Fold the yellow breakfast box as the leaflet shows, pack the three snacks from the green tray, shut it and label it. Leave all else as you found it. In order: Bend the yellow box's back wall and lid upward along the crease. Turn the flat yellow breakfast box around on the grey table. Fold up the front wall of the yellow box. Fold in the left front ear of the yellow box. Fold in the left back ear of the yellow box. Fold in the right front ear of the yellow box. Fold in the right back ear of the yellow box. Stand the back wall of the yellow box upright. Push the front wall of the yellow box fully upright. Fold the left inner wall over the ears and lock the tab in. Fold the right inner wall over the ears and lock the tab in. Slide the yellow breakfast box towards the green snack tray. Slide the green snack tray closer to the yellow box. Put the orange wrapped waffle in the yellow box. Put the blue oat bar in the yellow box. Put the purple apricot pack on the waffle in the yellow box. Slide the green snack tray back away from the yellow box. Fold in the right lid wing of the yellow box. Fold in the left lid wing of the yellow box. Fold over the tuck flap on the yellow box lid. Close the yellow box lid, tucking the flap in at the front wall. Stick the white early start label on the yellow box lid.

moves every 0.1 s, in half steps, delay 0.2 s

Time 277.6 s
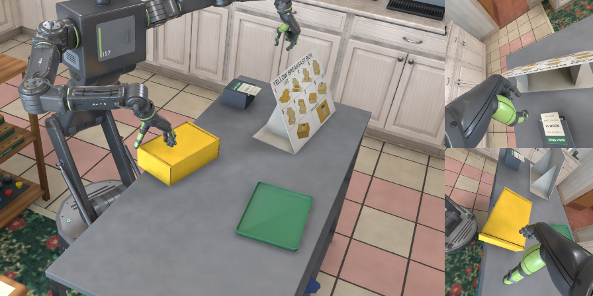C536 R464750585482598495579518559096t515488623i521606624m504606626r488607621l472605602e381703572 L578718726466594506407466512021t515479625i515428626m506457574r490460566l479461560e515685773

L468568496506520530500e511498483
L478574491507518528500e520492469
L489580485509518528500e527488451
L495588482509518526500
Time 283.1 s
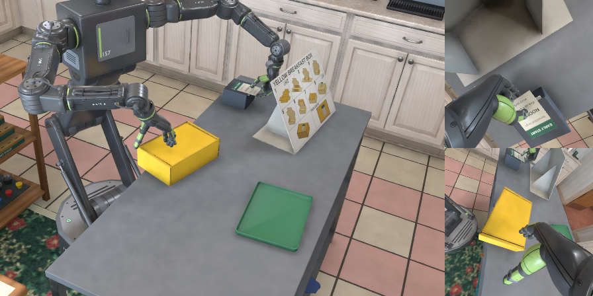C536 R464750585482598495579518559096t515488623i521606624m504606626r488607621l472605602e381703572 L562770727434568531438427528014t515474625i515433626m506457574r490460566l479461560e521692762

Lt500495500i501507500
Lt500494500i501507500
Lt500494500i501507500
Lt500494500i500507500
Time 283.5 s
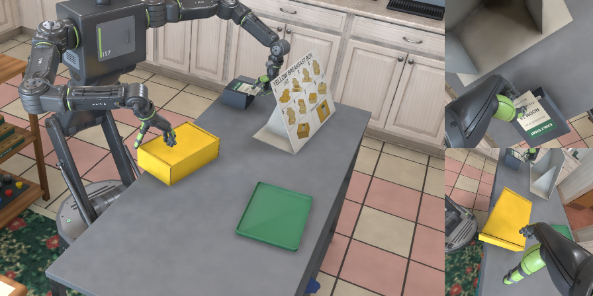C536 R464750585482598495579518559096t515488623i521606624m504606626r488607621l472605602e381703572 L562770727434568531438427528004t515468625i516440626m506457574r490460566l479461560e521692762

Lt500494499i500506499
L496486500i501505498
L492468502t501488496i502511496m500500497r500499498l500500498
L490450503t502483493i503514494r500500497l501500497
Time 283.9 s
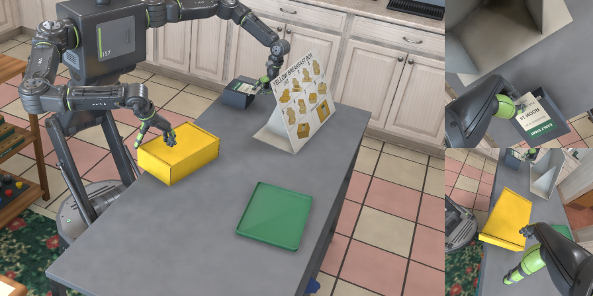C536 R464750585482598495579518559096t515488623i521606624m504606626r488607621l472605602e381703572 L562770727434568531438427528000t515464625i516446626m506457574r490460566l479461560e521692762

L488438503500502500500t502484493i502514494m500500497r500500497e491484516
L490428501t502484494i502515494m500500497r500500497l501499497
L492420502m500500497r500500497
L498414498m500500497r500500497l500500498
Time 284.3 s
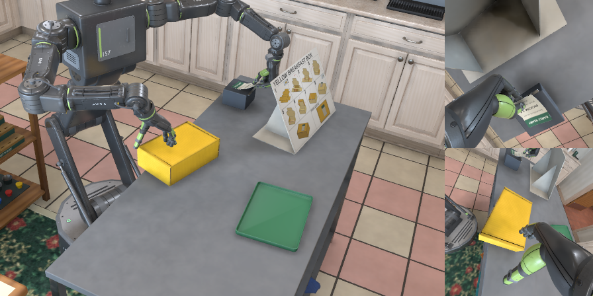C536 R463749585482598495579518559096t515488623i521606624m504606626r488607621l472605602e381702572 L560759728434568531438427529000t514459623i517449625m506457571r490460563l479461557e519689767

L508406494m500500497r500500497l500500498
L510424493
L504462496m500500497r500499497l500499498
L498490500
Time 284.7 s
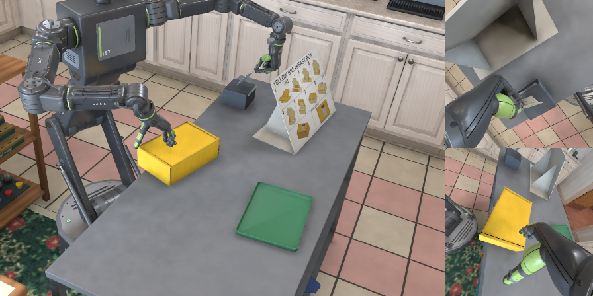C536 R463750585482598495579518559096t515488623i521606624m504606626r488607621l472605602e381702572 L561741727434569531438427529000t514459624i517449625m506456567r490460559l479460554e519686767

Lm500500497l500499498
hold
Lm500499498r499499499
hold
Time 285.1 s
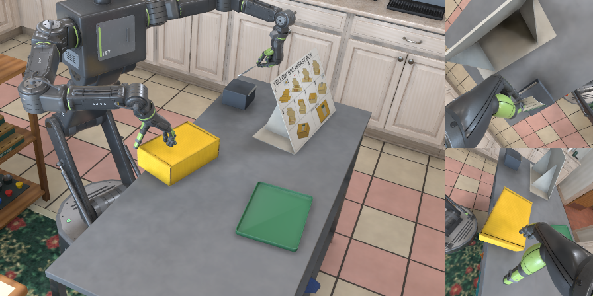C536 R464750585482598495579518559096t515488623i521606624m504606626r488607621l472605602e381702572 L562739727434568531438427529000t514459624i517449625m506456565r490459557l478459552e519686766

hold
Lt504485494m500499500r500498499l500499499
hold
hold
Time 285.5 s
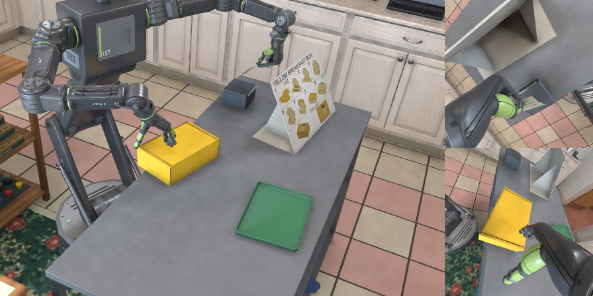C536 R464750585482598495579518559096t515488623i521606624m504606626r488607621l472605602e381702572 L562739727434568531438427529000t514459624i517449625m506455563r490458557l478459551e519686766

hold
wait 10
R496498494 L481496481500516500500
R497498488 L466498460500532498500
R497498488 L461498450500538498500e505488486
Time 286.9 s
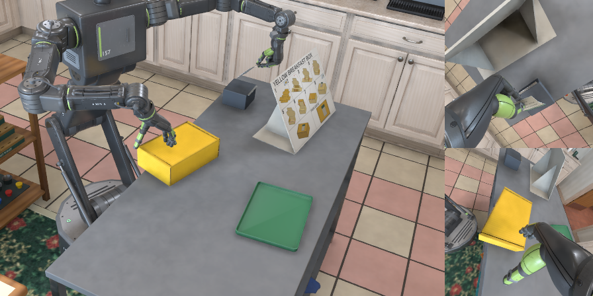C536 R464750585482598495579518559096t515488623i521606624m504606626r488607621l472605602e381702572 L561739727434568532438427529000t515459624i517450625m506455563r490457556l478458551e519686766

L460496452500538498500
L458496454500538498500
L458498454500538498500
L460500454500538500500
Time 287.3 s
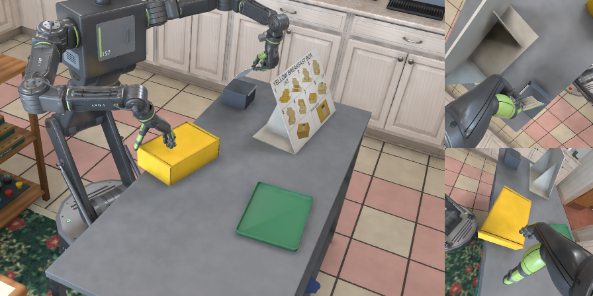C536 R463750583482598495579517559096t515488623i521606624m504606626r488607621l472605602e381703572 L554739717447569549448428545000t515459624i517450625m506455563r490457556l478458551e520684763

L460498454500538500500
L458498454500538498500
L458498456500538498500
L458498458500538498500t505484494e510482466
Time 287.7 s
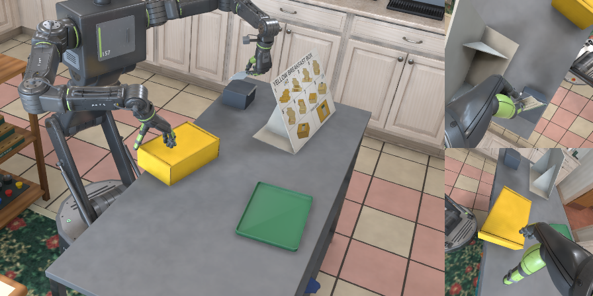C536 R464750583482598495579518559096t515488623i521606624m504606626r488607621l472605602e381703572 L547739708463569562462428558000t515459624i517450625m506455563r490457556l478458551e523683758

L458498456500538498500e510482464
L458496456500538498500
L458498456500538498500
L460498458500536498500
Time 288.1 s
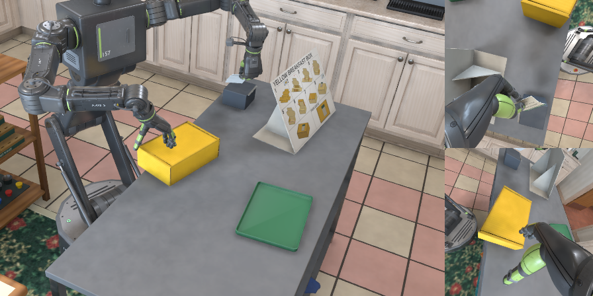C536 R463750583482598495579518559096t515488623i521606624m504606626r488607621l472605602e381703572 L541739699481569570477428565000t515459624i517450625m506455563r490457556l478458551e524680753

L460498458500538500500
L458498458500538500500
L458500458498538498500
L460498460498538498500e504488458
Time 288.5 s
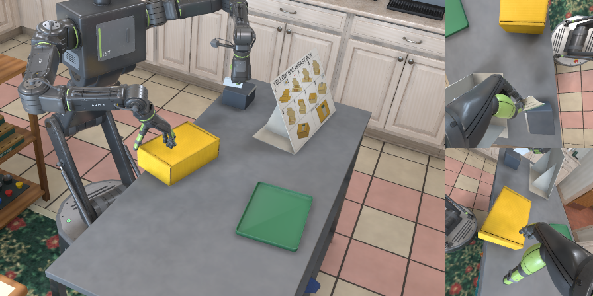C536 R463750583482598495579518559096t515488623i521606624m504606626r488607621l472605602e381703572 L532739689505569573498427569000t515459624i517450625m506455563r490457556l478458551e527678743

L460498460498538500500e502484456
L460498460498538500500
L460498460498538498500
L460498462498536498500
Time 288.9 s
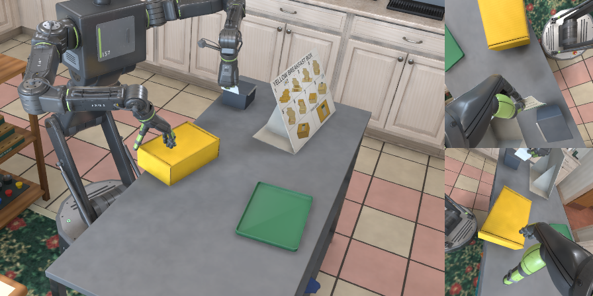C536 R463750583482598495579518559096t515488623i521606624m504606626r488607621l472605602e381703572 L526739680524569568514428568000t515459624i517450625m506455563r490457556l478458551e527676737

L460500462498536500500
R498498502500502500500 L462500460498538500500
L462500462498538498500
L462498462498538498500
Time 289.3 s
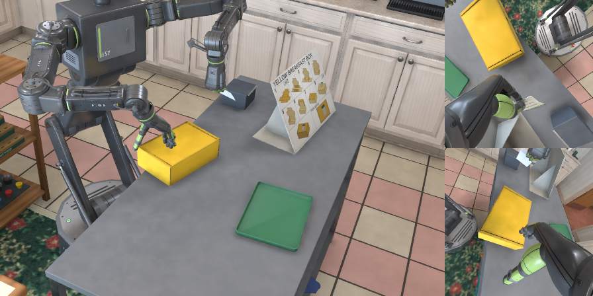C536 R463750583482598495579517558096t515488623i521606624m504606626r488607621l472605602e381703572 L518740670545569557534428561000t515459624i517450625m506455563r490457556l478458551e527674725

L462498462498538500500e492490456
L462500462498538500500
L464500464498538498500
L464498462498538498500
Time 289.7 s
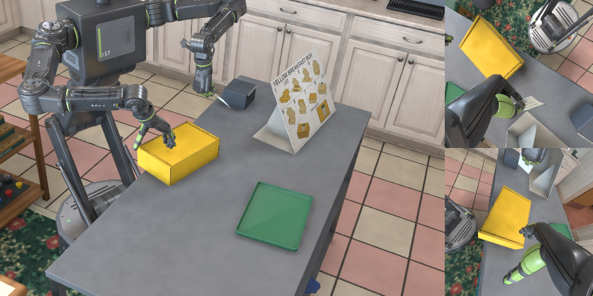C536 R463750583482598495580518558096t515488623i521606624m504606626r488607621l472605602e381703572 L510740660559569541549428549000t515459624i517450625m506455563r490457556l478458551e526673715

R500498502 L464498464498538500500
L464498464498538500500
L464500464498538500500
L464500462498538500500
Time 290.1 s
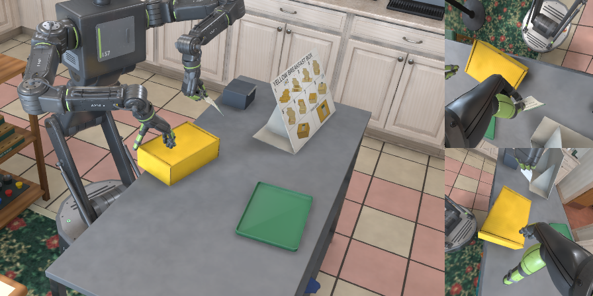C536 R463750583482598495580517558096t515488623i521606624m504606626r488607621l472605602e381703572 L503740651569569522561428534000t515459624i517450625m506455563r490457556l478458551e524673706

L466498462498538502500e488496467
L466498464498538502500
L468500464498538500500
L466500464496540500500
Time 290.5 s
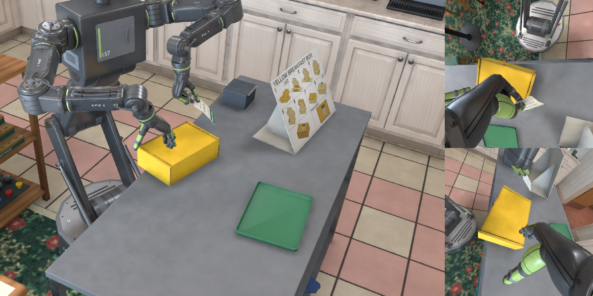C536 R463750583482598496580517558096t515488623i521606624m504606626r488607621l472605602e381703572 L496740641572569501568429516000t515459624i517450625m506455563r490457556l478458551e522672699

L470498466496536502500
L481498481498522500500
L492498496500508500500
hold
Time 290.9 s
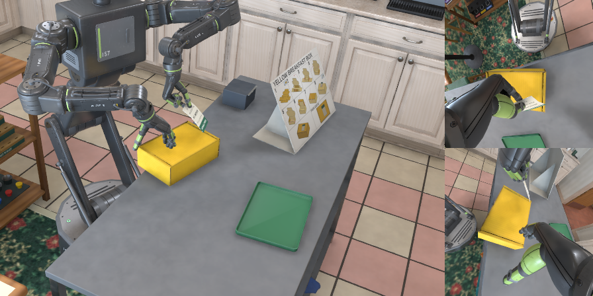C536 R463750583482598496580517558096t515488623i521606624m504606626r488607621l472605602e381703572 L490740633570569482570429500000t515459624i517450625m506455563r490457556l478458551e520673694

hold
hold
hold
R500498504 L502500504
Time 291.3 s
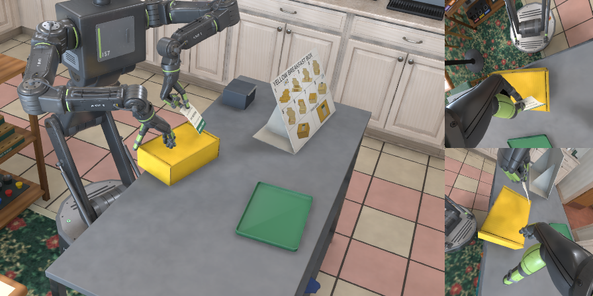C536 R463750583482598496580517558096t515488623i521606624m504606626r488607621l472605602e381703572 L489740632569569479570429498000t515459624i517450625m506455563r490457556l478458551e520673693

R502496506 L504500504
hold
hold
hold
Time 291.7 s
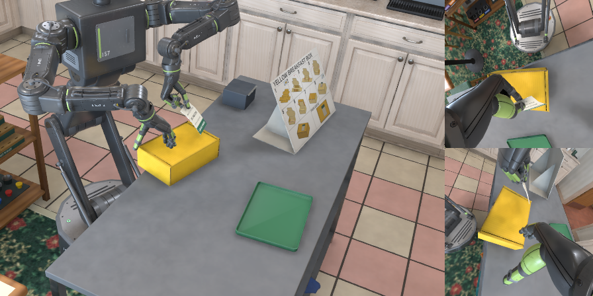C536 R464749583482598496580517558096t515488623i521606624m504606626r488607621l472605602e382703572 L490740632569569479570429498000t515459624i517450625m506455563r490457556l478458551e520673694

Lt506484494i502514494
hold
L494498498500506500500
L483498481498520500500
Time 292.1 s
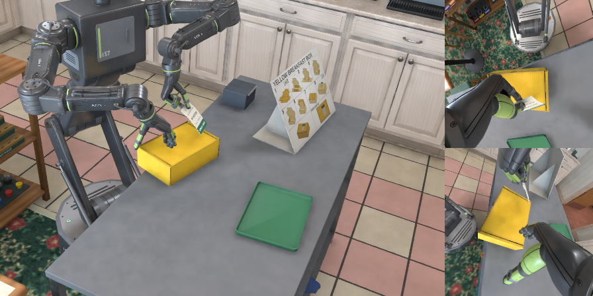C536 R464749583482598496580517558096t515488623i521606624m504606626r488607621l472605602e382703572 L490740632569569479570429498000t515459624i517450625m506455563r490457556l478458551e520673694

L472500468498534500500
L466500462498538500500
L468498462498538500500e485502473
L468498462498540500500
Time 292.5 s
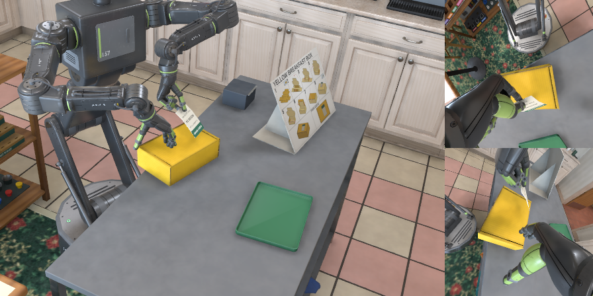C536 R464749583482598496580517558096t515488623i521606624m504606626r488607621l472605602e382703572 L484740626564569465568429484000t516459624i517449625m506455563r490457556l478458551e518675689

L474498469498534500500
L485498485498518502500
hold
hold
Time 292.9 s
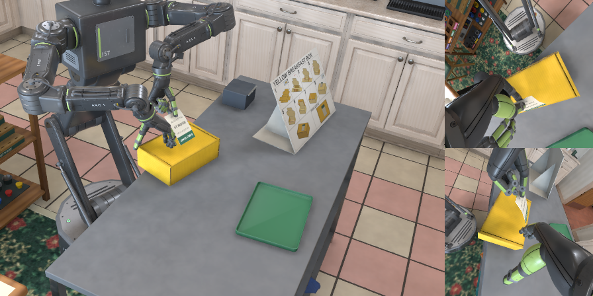C536 R463749583482598496580517558096t515488623i521606624m504606626r488607621l472605602e382703572 L479740618554568451563428470000t516459624i517449625m506455563r490457556l478458551e516675685

hold
hold
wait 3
R500498502
hold
